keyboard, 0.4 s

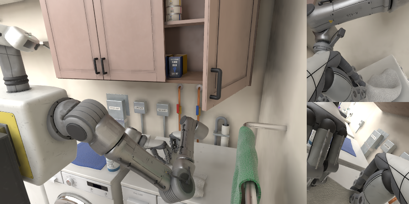R 82 617 961, -18 96 19, -64 -27 72, 1, tips 16 34 133, 23 51 135, 7 51 135, -11 51 131. L 33 616 852, 41 91 -6, -91 41 9, 5, tips 17 -40 134, 25 -59 137, 7 -63 136, -12 -61 132. Camera 754, -2 32 95, 100 5 0

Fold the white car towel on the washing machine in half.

R> a39 f37 w16 k3 q8 l4 x1 L> a38 f37 w16 q8 j7 x5
